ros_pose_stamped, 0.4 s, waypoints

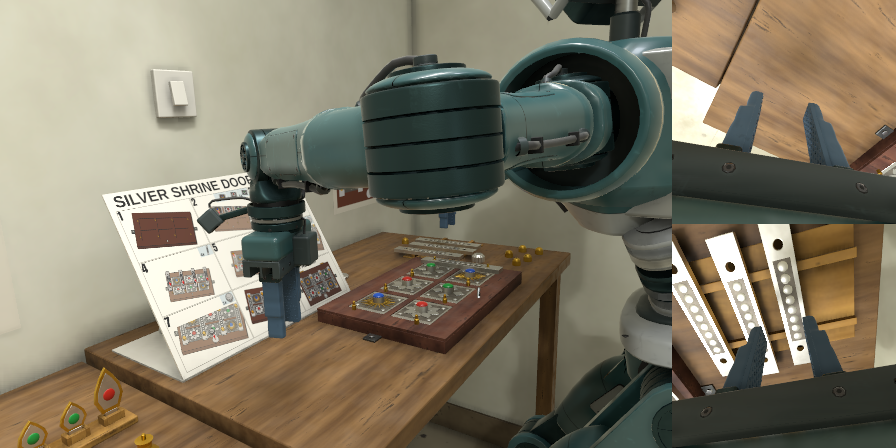R 464 -362 78, 0 0 -100, 1 -100 0, 36. L 330 410 113, 0 0 -100, 34 -94 0, 40. Base. Camera -88 834 359, 60 -77 -21, -80 -60 -5
right_pose: {position: {x: 0.4644, y: -0.3623, z: 0.0783}, orientation: {x: 1.000, y: 0.004, z: 0.000, w: 0.001}}
right_gripper: {position: 0.0362}
left_pose: {position: {x: 0.3302, y: 0.4103, z: 0.1130}, orientation: {x: 0.985, y: 0.175, z: 0.000, w: 0.001}}
left_gripper: {position: 0.0403}
base: {forward: 0.0000, left: 0.0000, turn_left: 0.000}

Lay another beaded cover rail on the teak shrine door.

right_pose: {position: {x: 0.4700, y: -0.3720, z: 0.0707}, orientation: {x: 1.000, y: 0.005, z: 0.001, w: 0.004}}
left_pose: {position: {x: 0.3300, y: 0.4104, z: 0.1130}, orientation: {x: 0.985, y: 0.175, z: 0.000, w: 0.001}}
base: {forward: -0.0002, left: 0.0001, turn_left: 0.000}
